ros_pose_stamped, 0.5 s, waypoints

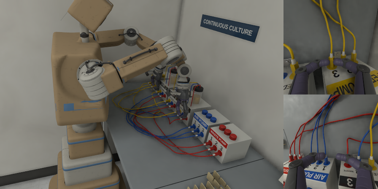R 457 -210 82, -5 -27 -96, 17 95 -28, 24, tips 0 -20 131, 0 20 131. L 503 235 35, 0 28 -96, 0 96 28, 7, tips 0 14 130, 0 -10 130. Base. Camera -59 -933 635, 34 82 -46, 94 -34 7
right_pose: {position: {x: 0.4573, y: -0.2105, z: 0.0818}, orientation: {x: -0.088, y: -0.986, z: 0.139, w: 0.012}}
right_gripper: {position: 0.0240}
right_thumb: {thumb_x: 0.0000, thumb_y: -0.0204, thumb_z: 0.1306}
right_index: {index_x: 0.0000, index_y: 0.0202, index_z: 0.1306}
left_pose: {position: {x: 0.5032, y: 0.2354, z: 0.0349}, orientation: {x: 0.001, y: -0.990, z: -0.139, w: 0.000}}
left_gripper: {position: 0.0069}
left_thumb: {thumb_x: 0.0000, thumb_y: 0.0138, thumb_z: 0.1298}
left_index: {index_x: 0.0000, index_y: -0.0098, index_z: 0.1297}
base: {forward: 0.0000, left: 0.0000, turn_left: 0.000}

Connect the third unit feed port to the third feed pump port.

right_pose: {position: {x: 0.4571, y: -0.2105, z: 0.0817}, orientation: {x: -0.088, y: -0.986, z: 0.139, w: 0.013}}
right_gripper: {position: 0.0239}
right_thumb: {thumb_x: 0.0000, thumb_y: -0.0200, thumb_z: 0.1297}
right_index: {index_x: 0.0000, index_y: 0.0204, index_z: 0.1304}
left_pose: {position: {x: 0.5022, y: 0.2351, z: 0.0346}, orientation: {x: 0.001, y: -0.990, z: -0.139, w: 0.001}}
left_gripper: {position: 0.0244}
left_thumb: {thumb_x: 0.0000, thumb_y: 0.0209, thumb_z: 0.1299}
left_index: {index_x: 0.0000, index_y: -0.0204, index_z: 0.1304}
base: {forward: -0.0002, left: 0.0000, turn_left: 0.000}
